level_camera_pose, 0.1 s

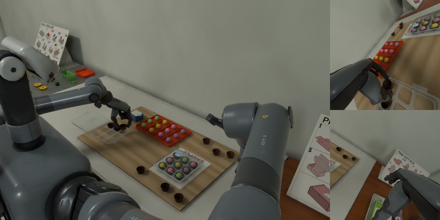R 229 508 583, -1 100 -1, 81 1 59, 96, tips 17 -13 122, 29 106 123, 6 107 125, -18 107 121. L -197 690 1097, 0 100 -1, -96 -1 -29, 16, tips 18 -24 123, 25 -68 125, 6 -44 71, -13 -41 63. Camera 750, 0 49 87, 100 1 0
R557627396499600499581501559096t500500500i500500500m500500500r500500500 L451673524500600499404499471016t500500500i500500500m500500500r500500500

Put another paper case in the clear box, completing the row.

R558627396 L451676524500600499404500471012t501497500i500502500m500500501
